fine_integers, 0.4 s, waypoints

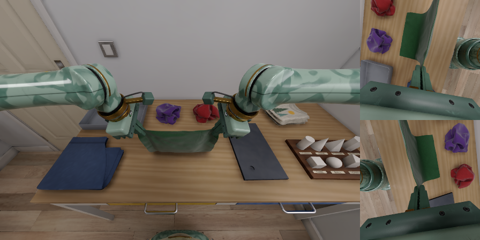R 410 -120 272, 23 22 -95, 97 0 24, 2. L 408 128 272, 22 -21 -95, -97 0 -23, 2. Base. Head 0 46. Camera 146 0 598, 70 0 -72, 0 -100 0
40959,-12031,27221,21532,22121,5072,199,40792,12847,27200,-21538,22187,-4905,211,0,0,0,-13,7998

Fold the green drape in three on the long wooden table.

37849,-11958,23552,22057,22496,4063,0,37656,12901,23622,-22086,22534,-3792,398,73,40,-2,-15,7998
